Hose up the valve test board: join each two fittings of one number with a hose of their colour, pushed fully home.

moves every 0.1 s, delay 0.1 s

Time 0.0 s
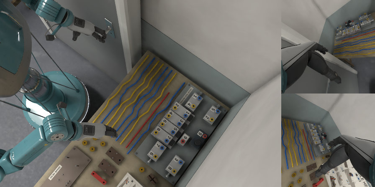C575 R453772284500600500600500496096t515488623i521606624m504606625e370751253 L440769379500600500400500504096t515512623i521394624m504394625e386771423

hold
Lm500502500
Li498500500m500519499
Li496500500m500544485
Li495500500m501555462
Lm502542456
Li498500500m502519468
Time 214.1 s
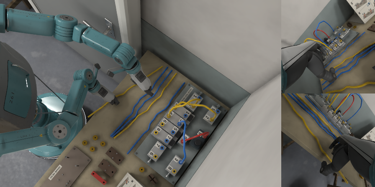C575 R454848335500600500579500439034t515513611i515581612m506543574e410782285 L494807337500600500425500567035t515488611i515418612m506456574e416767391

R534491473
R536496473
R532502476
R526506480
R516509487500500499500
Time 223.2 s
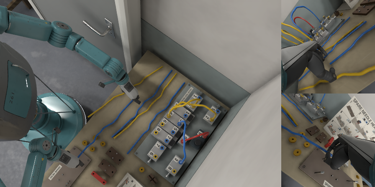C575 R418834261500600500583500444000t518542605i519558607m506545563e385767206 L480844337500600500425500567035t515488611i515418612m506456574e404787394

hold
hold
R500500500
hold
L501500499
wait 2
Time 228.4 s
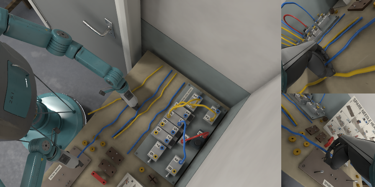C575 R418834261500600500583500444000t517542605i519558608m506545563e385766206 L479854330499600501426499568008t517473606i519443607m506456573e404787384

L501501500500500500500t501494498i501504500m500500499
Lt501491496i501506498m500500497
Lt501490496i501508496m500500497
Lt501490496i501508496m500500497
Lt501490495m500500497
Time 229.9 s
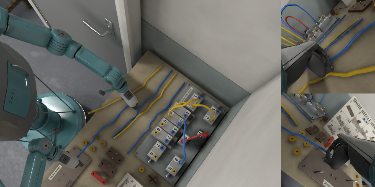C575 R418834261500600500583500444000t517542605i519558608m506545563e385766206 L479854330501600499427501568000t518464606i520454604m507455564e404787384

hold
L498502503t501485492i502509495
L498494503t501488495i501505498m500500502
L499487502t500498499i499493501m500501507
R500499499 L499482500t500509501i498482502m500503508
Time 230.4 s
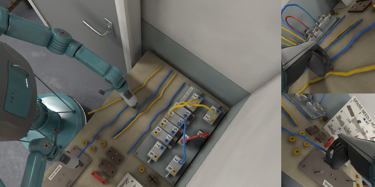C575 R418834261500600500583500444000t517542605i519558608m506545563e385767206 L479852331500600500427500568000t518462606i520453606m507456564e404788386

R499498491 L497483497t499513501i497478502m500501508
R498497484 L496487495t499514502
R497496480 L495492494m500499503
R497495481 L495496494t500504500
R499497488 L497498496t500501499
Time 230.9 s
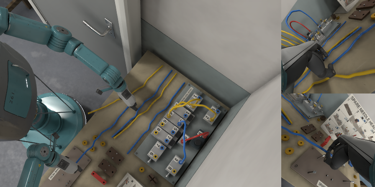C575 R417833254500600500583500444000t517542605i519558608m506545563e380762202 L477845329500600500427500568018t517476608i517430608m507457573e404788389

R500499495
hold
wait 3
L500501500
R499500501 L499501500
hold
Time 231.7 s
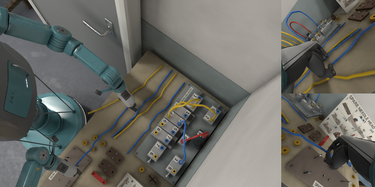C575 R417832252500600500583500444000t517542605i519558608m506545563e377760200 L477845328500600500427500568018t517477607i517430608m507457574e403788389

hold
hold
L497511492500497500500
L495522485500496500500
L496522488500497500500
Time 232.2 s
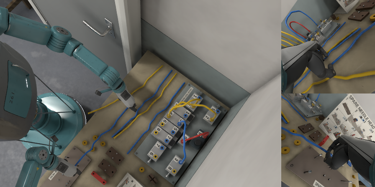C575 R417832252500600500583500444000t517542605i519558608m506545563e377760200 L476846327500600500425500567018t517477607i517430608m507457574e403789388

L499515496i500501500
L499511500t500497499i500503499
L500508500t500498500i500502500
L500505500i500502499
Lt501496499i501504499m500500498
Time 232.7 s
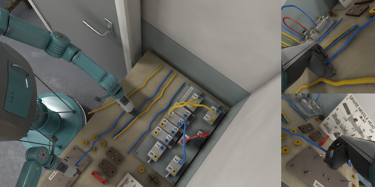C575 R417832252500600500583500444000t517542605i519558608m506545563e377760200 L475855324500600500424500565016t517475606i517432607m507457574e402790382

L500503500t501492498i501507498m500500497
L500503500t501489497i501509497m500500497
L500503500i501508497m500500497
L499503500t501493498m500500497
Lt501495499i501504500m500500497
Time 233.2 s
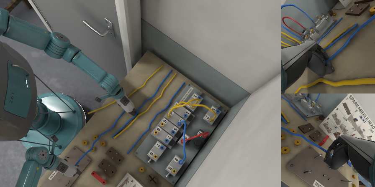C575 R417832252500600500583500444000t517542605i519558608m506545563e377760200 L475855324500600500424500565001t518465603i519441604m507457570e402790382

L500502500t501496499i501504500m500500497
Lt501495499i501505500m500500497
Lt500494498i500506499m500500497
Lt500493498i500506499m500500497
Li501507498m500499498
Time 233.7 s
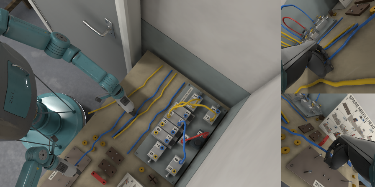C575 R417832252500600500583500444000t517542605i519558608m506545563e377760200 L475855323500600500424500565000t518462604i519443605m507457565e402790382

L499504501t501492497
Li501507497m500499499
Li501508497m500499499
hold
hold
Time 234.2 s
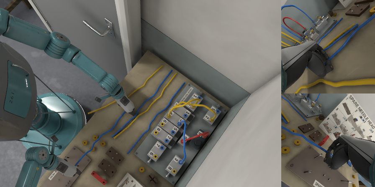C575 R417832252500600500583500444000t517542605i519558608m506545563e377760200 L475855323500600500424501565000t518462604i519444606m507455563e402790382

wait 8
L499503501t501488494i502510495m500500501
L499500501t503480488i504518489
L499494501t504474481i505523482
L500487501t505474480i506524481
R502496502502498501500 L501480501500498500500t505473480m500500499
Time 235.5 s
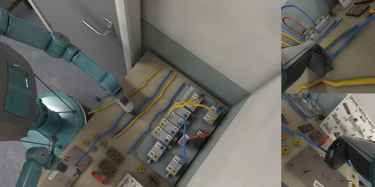C575 R417832252500600500583500444000t517542605i519558608m506545563e377760200 L475854324500600500424500565000t518461605i519444607m507455563e402790383

R503492505505495502500 L502477502499497500500i506525480
R505492507508490504500 L503479503499495500500t505473479
R505494508511487505500 L503483505499493500500t505473478i506526479
R507496510513486505500 L504485505498491500500
R508496512513486504500 L504484505497491500500i506527478
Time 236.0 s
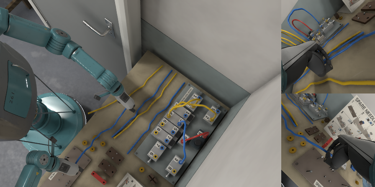C575 R418829255494599510589510455000t517542605i519558608m506545563e373755197 L476844325500600499419501559000t517460606i519444608m507455563e402790387

R508496514513485503500 L505483506496490500500
R509496516513485502500 L506482508496490500500
R511496520514485501500 L507481509495489500500
R512497523514486500500 L508479510493488501500t505472477i506527477e501499509
R514497527514487498500 L508477511491487501500e500499510
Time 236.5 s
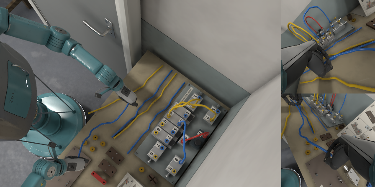C575 R423827264483594530596522484000t517542605i519558608m506545563e370750195 L479834328501600492410505543000t517460606i519444608m507455563e401791390

R516497531514488496500 L510474513490486501500
R516497534514490495500 L510473515488485500500
R516497535513493494500 L511473516487485500500
R516497536512497493500e519515511 L511474516487486499500e498501511
R516498536511501493500 L510473515486486499500e500497517
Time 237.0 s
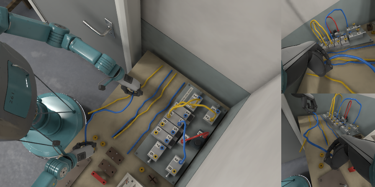C575 R431825281482585549598516509000t517542605i519558608m506545563e377755199 L484821335504596473402509517000t517460606i519443608m507455563e400791395

R516498536510504493500 L510473516486487498500e501494522
R516498536510506492500 L510474516485487497500e499496519
R515498537510508492500 L510474515485487497500
R515499537509510493500 L510474515485488497500
R515499537509513494500 L510473515485488496500
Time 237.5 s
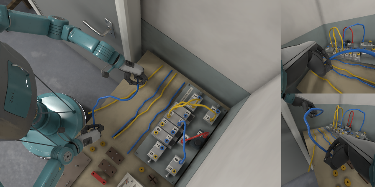C575 R440824301497576565600501504000t518542605i519558608m506545563e385768207 L490806342517585451402514489000t517460606i519443608m507455563e400790403

R516499537509514494500 L510473516486487495500
R516499538509515495500e502542537 L510472515486487495500
R515498538510517496500e502540543 L510472515486488495500
R515498538510518497500 L511472515486488494500
R515498538509518497500 L510472515487488494500e499500500
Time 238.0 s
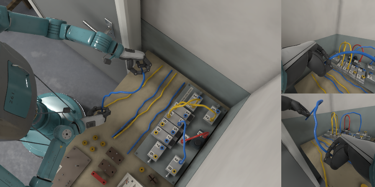C575 R449823322521564574597494478000t518542605i519558608m506545563e386790225 L496791350536568436408515464000t517460606i519443608m507455563e397793403

R515498539509517498500 L509471514488489494500e502497504
R515498539509517499500 L510470514488489494500e503497500
R514499536508516500500 L510473513489490495500e504498497
R511498530507514500500 L508476510491492496500e505495501
R506498518504508500500 L504485506495495497500e504495504
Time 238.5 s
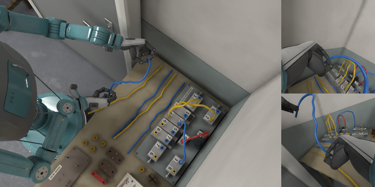C575 R458821342546550573585498448000t518542605i519558608m506545563e385805254 L502775357556548432419513443000t517460606i519443608m507455563e398792403

R502499507
L500500500
R500500500500500500500
R500500500
hold
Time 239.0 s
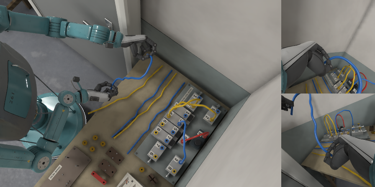C575 R460821346551548572581500442000t518542605i519558608m506545563e385806261 L504771359560544433422513439000t517460606i519443608m507455563e399791404

hold
hold
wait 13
Le500502494
Le498506484
L500500499e497509476
